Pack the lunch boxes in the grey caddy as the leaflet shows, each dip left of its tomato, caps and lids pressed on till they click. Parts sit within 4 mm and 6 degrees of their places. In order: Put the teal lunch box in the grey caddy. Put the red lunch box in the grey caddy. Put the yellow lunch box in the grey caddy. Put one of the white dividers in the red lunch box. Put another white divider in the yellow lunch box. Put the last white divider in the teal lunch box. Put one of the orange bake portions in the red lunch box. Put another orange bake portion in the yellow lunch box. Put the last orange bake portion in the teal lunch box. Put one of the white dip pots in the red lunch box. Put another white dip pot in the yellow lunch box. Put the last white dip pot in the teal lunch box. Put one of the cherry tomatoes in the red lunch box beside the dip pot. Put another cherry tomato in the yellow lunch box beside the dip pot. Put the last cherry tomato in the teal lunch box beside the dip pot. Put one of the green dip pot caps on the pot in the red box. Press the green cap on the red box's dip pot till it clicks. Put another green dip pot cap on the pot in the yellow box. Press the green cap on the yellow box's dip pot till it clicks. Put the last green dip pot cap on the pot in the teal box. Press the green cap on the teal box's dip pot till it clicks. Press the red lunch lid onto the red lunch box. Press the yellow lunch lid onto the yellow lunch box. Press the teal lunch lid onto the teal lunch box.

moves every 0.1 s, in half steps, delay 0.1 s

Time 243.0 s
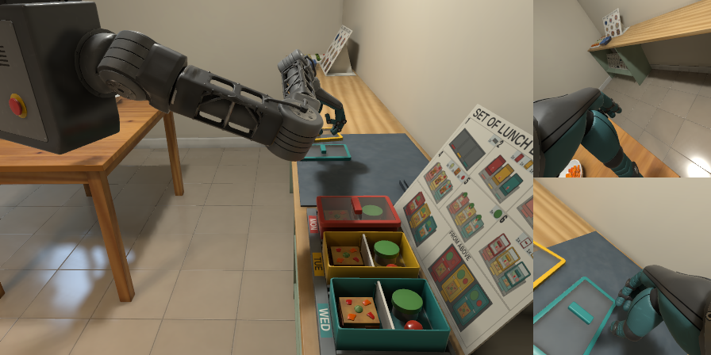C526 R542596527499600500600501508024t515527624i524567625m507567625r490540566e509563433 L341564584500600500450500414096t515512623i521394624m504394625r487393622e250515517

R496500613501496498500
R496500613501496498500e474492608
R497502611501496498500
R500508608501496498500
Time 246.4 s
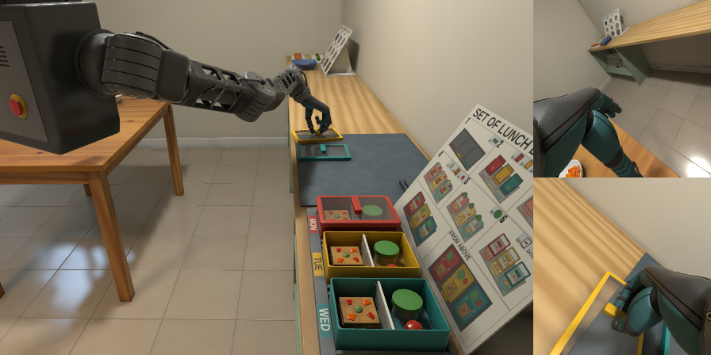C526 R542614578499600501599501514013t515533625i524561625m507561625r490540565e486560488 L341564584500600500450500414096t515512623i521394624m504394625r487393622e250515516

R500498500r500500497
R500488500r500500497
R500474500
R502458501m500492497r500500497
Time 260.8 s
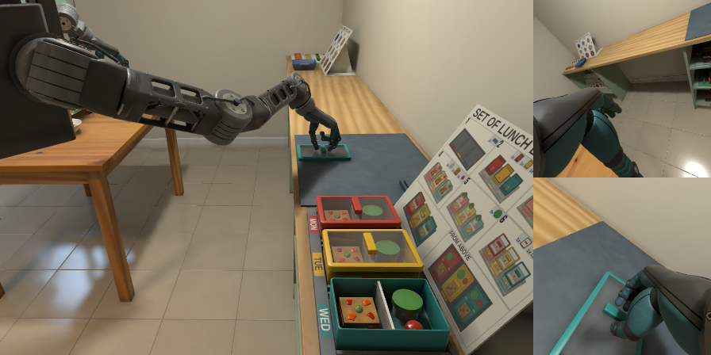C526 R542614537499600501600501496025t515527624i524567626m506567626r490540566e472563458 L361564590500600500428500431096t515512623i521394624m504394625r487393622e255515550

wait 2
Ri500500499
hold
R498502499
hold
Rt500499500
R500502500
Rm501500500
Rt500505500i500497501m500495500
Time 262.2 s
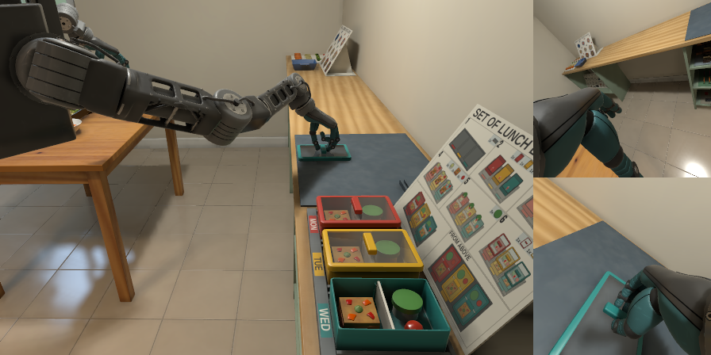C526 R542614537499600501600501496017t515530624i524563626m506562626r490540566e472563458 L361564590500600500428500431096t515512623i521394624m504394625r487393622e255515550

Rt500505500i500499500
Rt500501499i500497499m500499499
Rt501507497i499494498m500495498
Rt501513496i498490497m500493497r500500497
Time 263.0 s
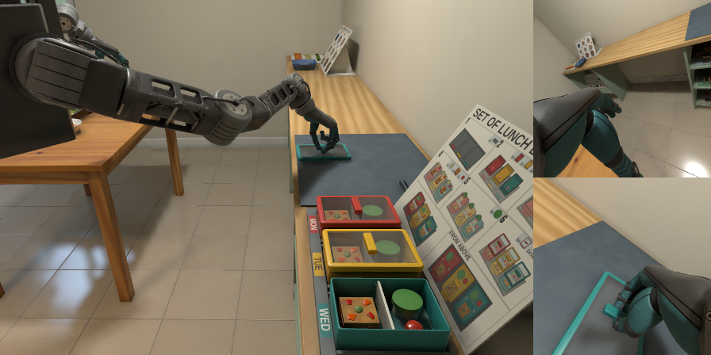C526 R542614537499600501600501496011t515533624i524559625m507560625r490540562e472563457 L361564590500600500428500431096t515512623i521394624m504394625r487393622e255515550

R502432494r500500497
R503426471
R501434439r500501497
R500452408
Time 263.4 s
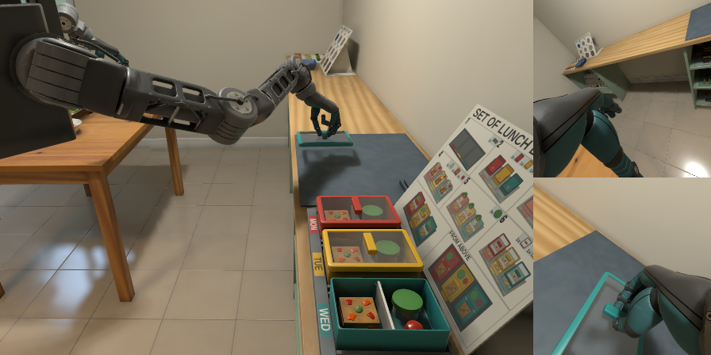C526 R542600533500600501600500496011t515534624i523559626m507560625r490540559e475562454 L361563590500600500428500431096t515512623i521394624m504394625r487393622e255515550

R500470395e530516393
R501486390r500501499
R501494390
R500498389
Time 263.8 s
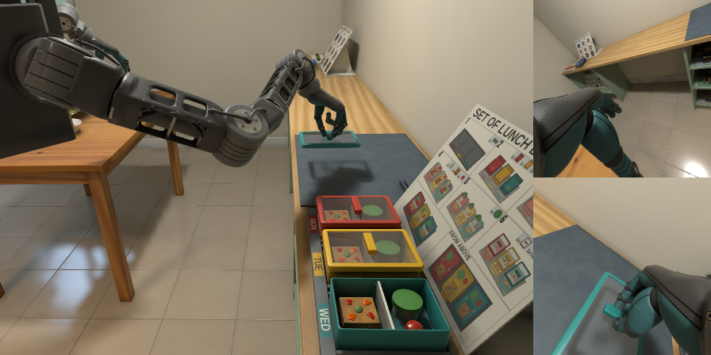C526 R542594510500600501600500496011t515534624i523559626m507560625r490542557e481565432 L361564590500600500428500431096t515512623i521394624m504394625r487393622e255515550

R501500388r500501499
R503500389
R501500390
R500500389
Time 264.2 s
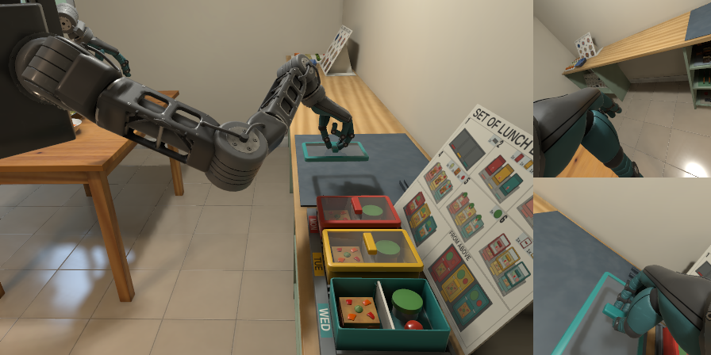C526 R542593486500600501600500496011t515534624i523559626m507560625r490543556e481566408 L361564590500600500428500431096t515512623i521394624m504394625r487393622e255515550

R501502388e484458387
R503502389
R503500389
R503500392
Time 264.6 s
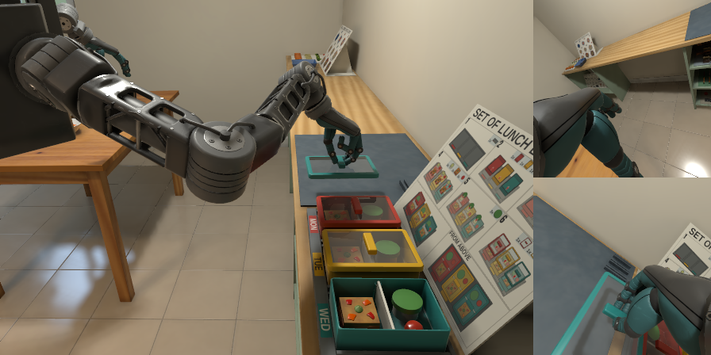C526 R542594462500600501600500496011t515534624i523559626m507560625r490543556e477558384 L361564590500600500428500431096t515512623i521394624m504394625r487393622e255515550

R502500396
R500498402
R500496402e467332458
R502498396e457350473
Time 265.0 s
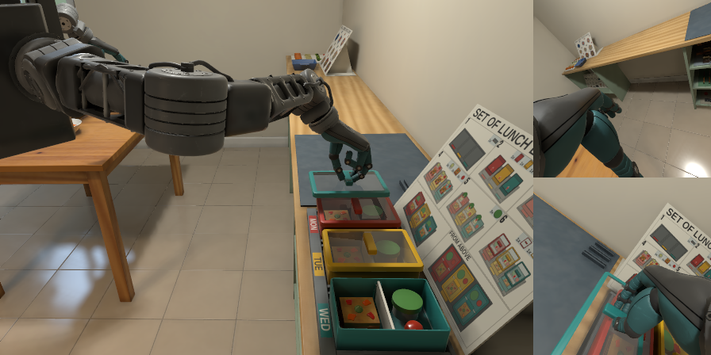C526 R542594441501600501600500496011t515534624i523559626m507560625r490543556e471532365 L361564590500600500428500431096t515512623i521394624m504394625r487393622e255515550

R503498389e451376481
R500498386e450400488
R501498388
R501498388
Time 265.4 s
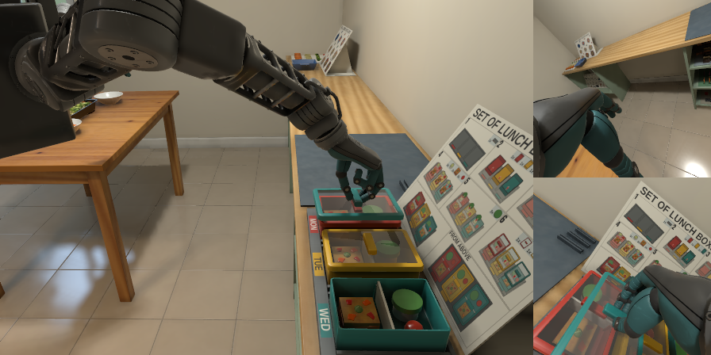C526 R542593417501600501600499496011t515534624i523559626m507560625r490543556e461504361 L361564590500600500428500431096t515512623i521394624m504394625r487393622e255515550

R500498389
R501498390
R501500390
R501500390
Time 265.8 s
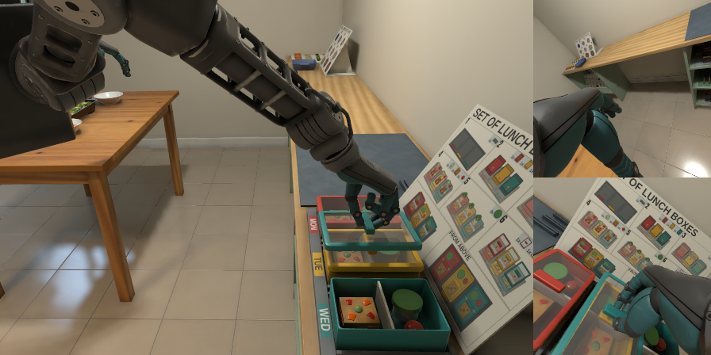C526 R542593393501600501600499496011t515534624i523559626m507560625r490543556e452493360 L361564590500600500428500431096t515512623i521394624m504394625r487393622e255515550

R499504391499500502500
R499508396
R501514410
R501518426
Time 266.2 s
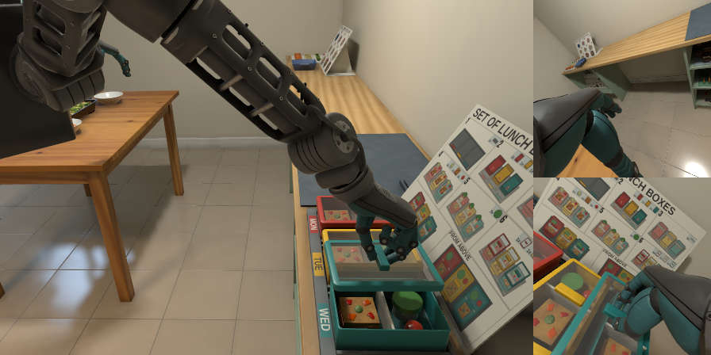C526 R542594370501600501600499496011t515534624i523559626m507560625r490543556e450487361 L361564590500600500428500431096t515512623i521394624m504394625r487393622e255515550

R499524450
R501522470
R502514488
hold
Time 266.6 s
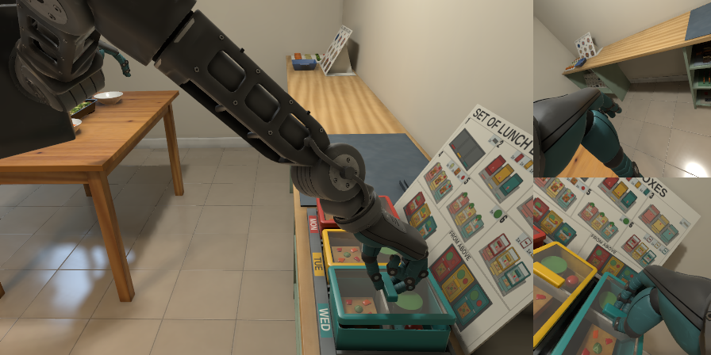C526 R542599361501600501600499496011t515534624i523559626m507560625r490543556e449493357 L361564590500600500428500431096t515512623i521394624m504394625r487393622e255515550

hold
R500500500
Rt503516495i499491497m499492497
hold
R500498500
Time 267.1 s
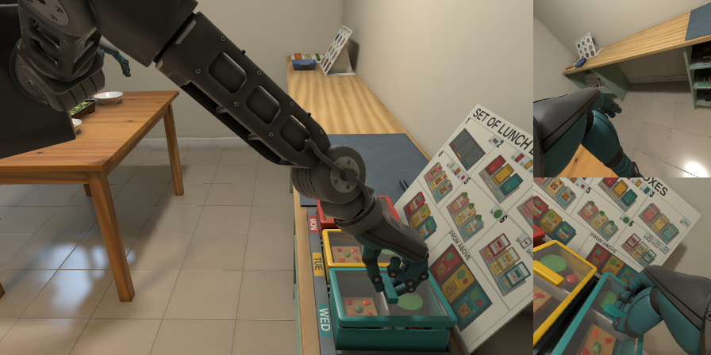C526 R542599361501600500600499496011t515534624i523559626m506560625r490543556e449493357 L361564590500600500428500431096t515512623i521394624m504394625r487393622e255515550

hold
hold
hold
R501502498501502496500e503496505
R500504497
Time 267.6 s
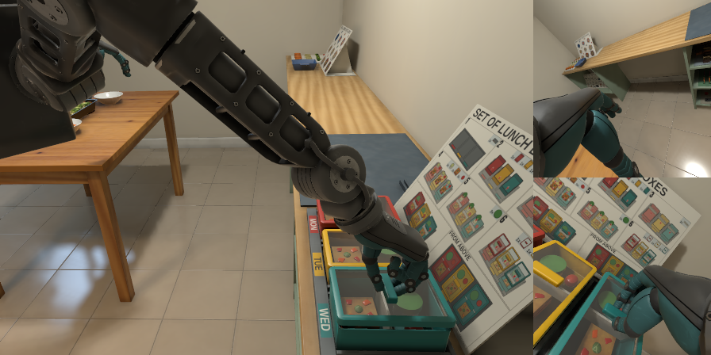C526 R542599361501600500600499496011t515533624i524559626m506559625r490543556e449493357 L361564590500600500428500431096t515512623i521394624m504394625r487393622e255515550

R498506499501500496500
R498508499501500498500e501504498
R500514500
R500518500
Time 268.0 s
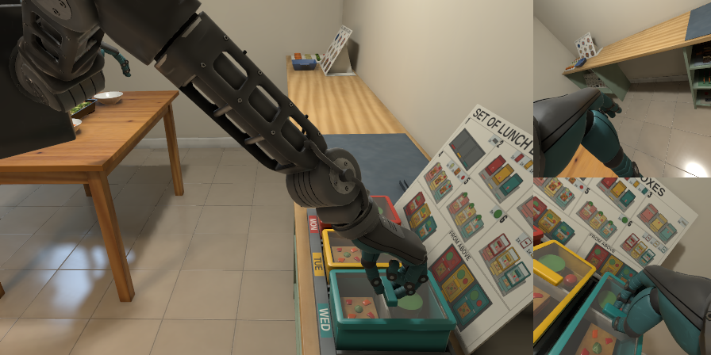C526 R542600360504600501600497495011t515533624i524559626m506559625r490543556e450492358 L361564590500600500428500431096t515512623i521394624m504394625r487393622e255515550

R499514502e506508499
Re503502500
hold
hold
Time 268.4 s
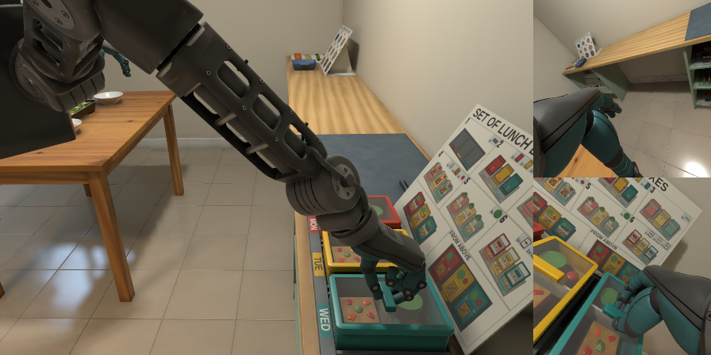C526 R542603360503600501600497495011t515533624i524559626m506559625r490543556e450494358 L361564590500600500428500431096t515512623i521394624m504394625r487393622e255515550

R499506502
R497512503
R495520503
R493526505
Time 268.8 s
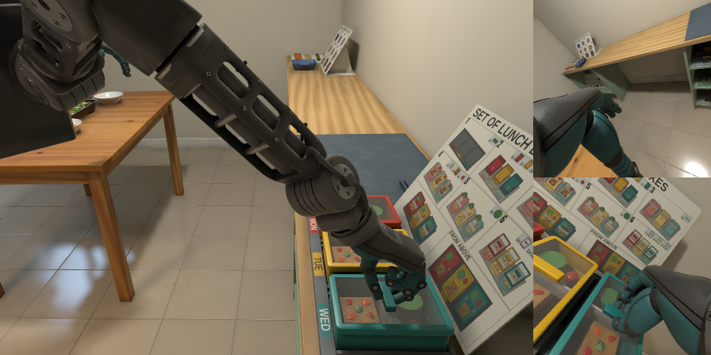C526 R542603360504600501600496495011t515533624i524559626m506559625r490543556e450495357 L361564590500600500428500431096t515512623i521394624m504394625r487393622e255515550

R491532505
R489536507
hold
R491534505
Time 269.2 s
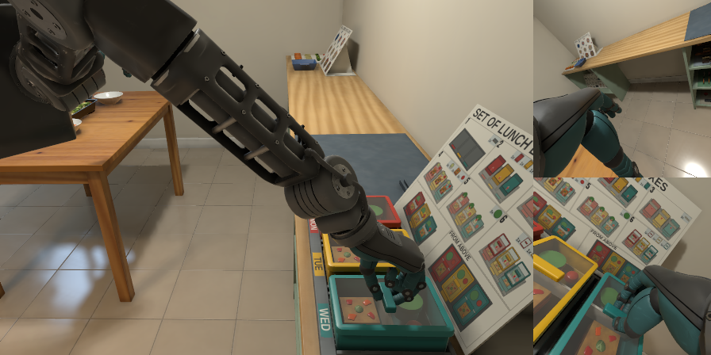C526 R541603360504600501600496495011t515534624i524559626m506560625r490543556e448496355 L362564589500600500428500431096t515512623i521394624m504394625r487393622e255515550

R493528502
R496518499
R497510497
R500504497
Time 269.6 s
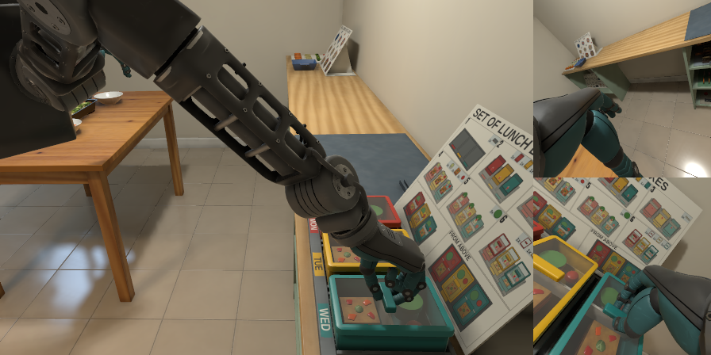C526 R541603360503600501600497495011t515534624i524559626m506560625r490543556e450495357 L361564589500600500428500431096t515512623i521394624m504394625r487393622e255515550

R503502497
R503500497t501516495i498490497m500494497
hold
R503500497
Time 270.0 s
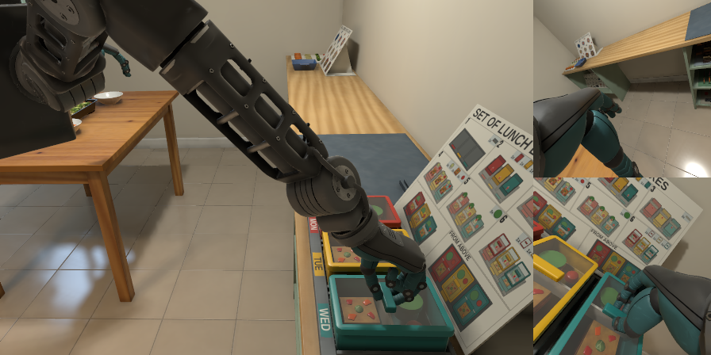C526 R542603360503600501600497495011t516533624i524559626m506559625r490543556e452493359 L361564590500600500428500431096t515512623i521394624m504394625r487393622e255515550

hold
hold
R501500498t501513496i499493498m500496498
Rt500504499i500498499m500498499
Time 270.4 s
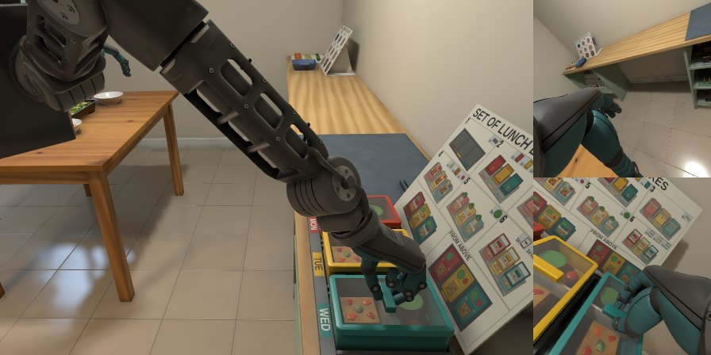C526 R542603360503600502600497495011t516533624i524559626m506559625r490543556e452493359 L361563590500600500428500431096t515512623i521394624m504394625r487393622e255515550

Rt500499500i500501500m500501500
Rt500497500i500503500m500503500
R500490500t500495500i499505500m500505500
R500476500t500483499i499517499m500516500r500498504e489486501
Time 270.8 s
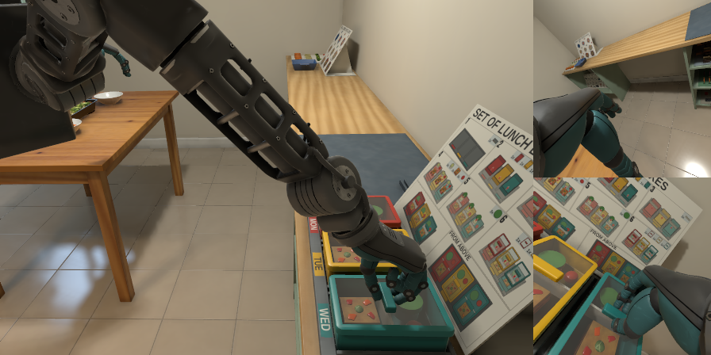C526 R542603360503600501600497495016t516531624i524561626m507562625r490543556e452493359 L361564590500600500428500431096t515512623i521394624m504394625r487393622e255515550

R500460500t500483500i500518500m500517501r500497506e470490486
R492450501t499489500r500497507e458490479
R468446502i500505500r500499506e448470488
R446446503e440454498
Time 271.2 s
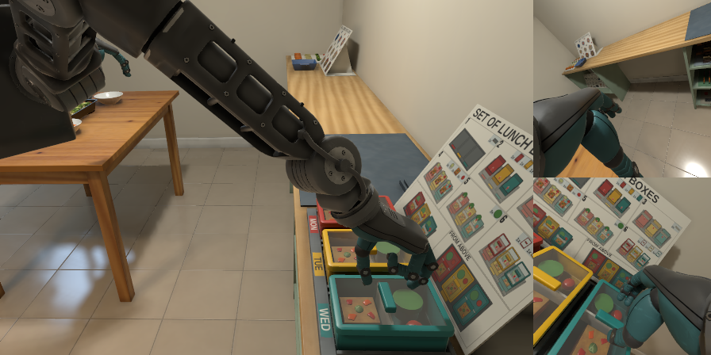C526 R540594360504600501600497495050t515514624i524579626m507579626r490539563e446491357 L361564590500600500428500431096t515512623i521394624m504394625r487393622e255515550

R431454503r500501502e437446508
R425464504e439448512
R431474506r500500501e444460511
R442478505e448472507
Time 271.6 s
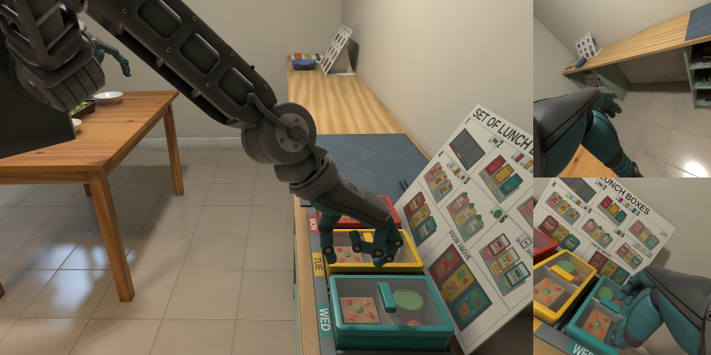C526 R525584361504600501600496495050t515514624i523580626m507579626r490540565e433479359 L361563590500600500428500431096t515512623i521394624m504394625r487393622e255515550

R456484503e459482503
R469490503e470490499
R485496503e484498497
Re494502498
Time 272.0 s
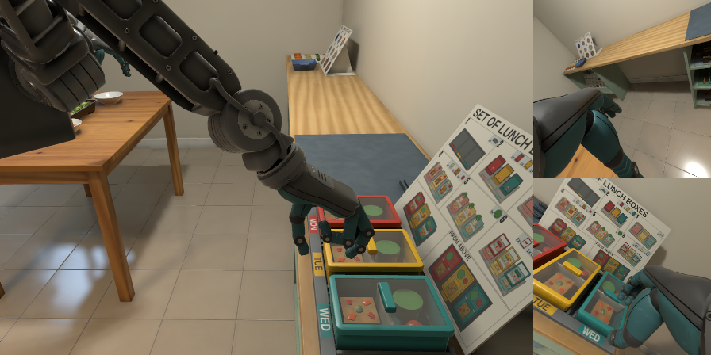C526 R517581361504600501600496495050t515514624i523580626m507579626r490540566e425474361 L361564590500600500428500431096t515512623i521394624m504394625r487393622e255515550

hold
hold
hold
hold
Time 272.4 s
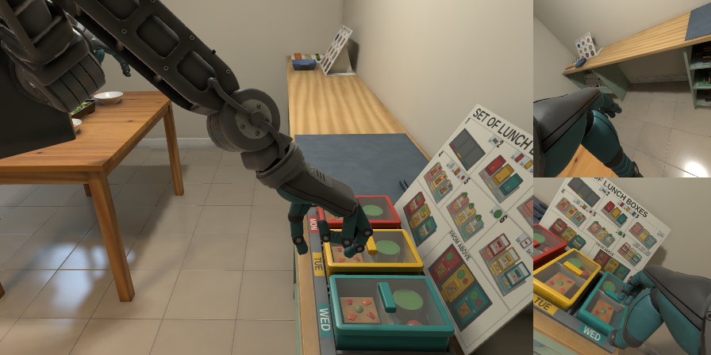C526 R517581361503600501600497495050t515514624i523580626m507579626r490540566e424474360 L361564590500600500428500431096t515512623i521394624m504394625r487393622e255515550

hold
hold
hold
hold
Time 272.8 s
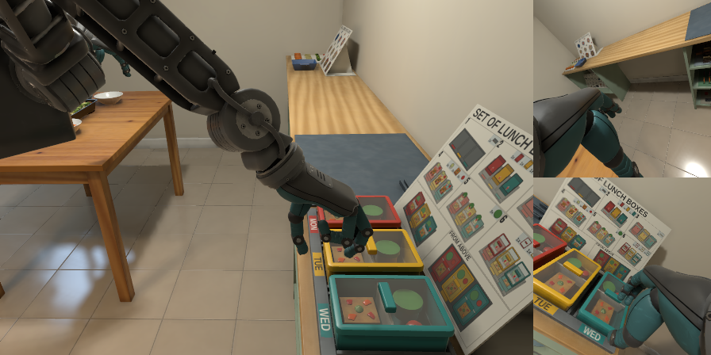C526 R517581361503600501600497495050t515514624i523580626m507579626r490540566e424474360 L361564590500600500428500431096t515512623i521394624m504394625r487393622e255515550

hold
hold
hold
hold
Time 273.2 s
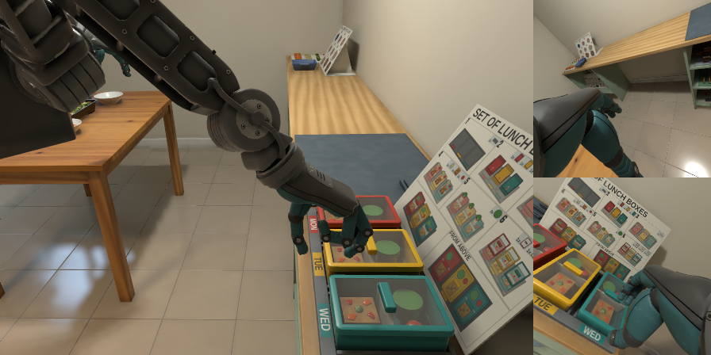C526 R517581361503600501600497495050t515514624i523580626m507579626r490540566e424474360 L361564590500600500428500431096t515512623i521394624m504394625r487393622e255515550

done
